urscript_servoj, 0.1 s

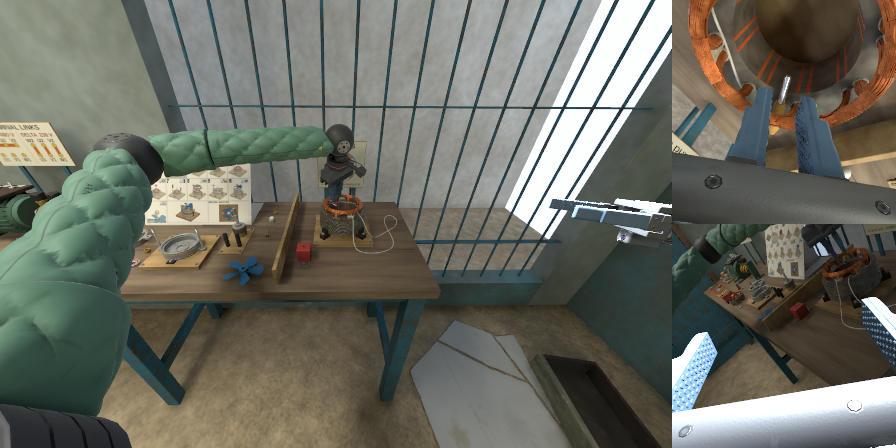R joints 27 39 7 126 -66 71 -9, 602 -254 303, 20 98 -7, 93 -21 -29, 110. L joints 103 46 -98 100 -96 88 -62, 837 262 145, 23 12 -97, -89 43 -15, 19. Torso joints 510. Camera 136 37 492, 80 26 -54, 31 -95 1
servoj([0.4785, 0.6862, 0.1298, 2.1957, -1.1489, 1.2402, -0.1504]) # right
rq_move(0) # right
servoj([1.7924, 0.8074, -1.7074, 1.7495, -1.6777, 1.5353, -1.0747]) # left
rq_move(210) # left
set_torso([0.510])

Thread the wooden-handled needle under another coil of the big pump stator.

servoj([1.7657, 0.8139, -1.7121, 1.7460, -1.6967, 1.5084, -1.0691]) # left
